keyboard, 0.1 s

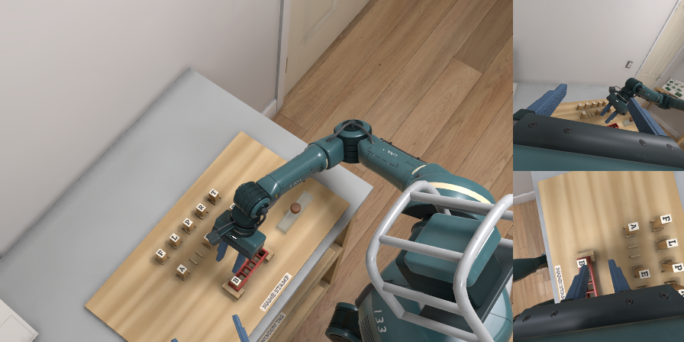R -45 1539 563, -25 91 -33, -80 0 60, 36. L -77 1313 337, -35 7 94, 93 -10 35, 110. Base. Camera 1628, 1 89 46, 100 -1 0

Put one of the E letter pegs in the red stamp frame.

R> a10 w17
